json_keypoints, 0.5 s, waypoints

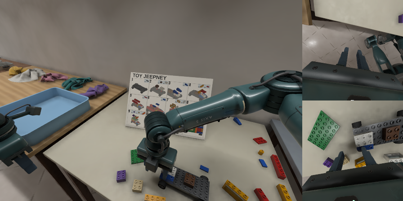R 340 -43 62, 1 -1 -100, -51 -86 0, 53. L 340 326 149, 0 0 -100, -53 -85 0, 26. Base. Camera 119 -7 487, 84 -7 -53, -8 -100 0
{"right": {"points": [339.2, -42.1, 182.1, 358.9, -11.8, 62.0, 322.0, -74.8, 62.3]}, "left": {"points": [340.2, 326.3, 268.9, 328.2, 306.4, 149.0, 352.6, 345.2, 148.9]}, "base": [0.0, 0.0, 0.000]}

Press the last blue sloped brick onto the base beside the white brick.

{"right": {"points": [355.4, -80.3, 207.1, 374.3, -60.7, 87.1, 349.6, -108.7, 87.6]}, "left": {"points": [340.2, 326.2, 268.8, 328.2, 306.4, 148.8, 352.6, 345.2, 148.7]}, "base": [0.1, 0.0, 0.000]}
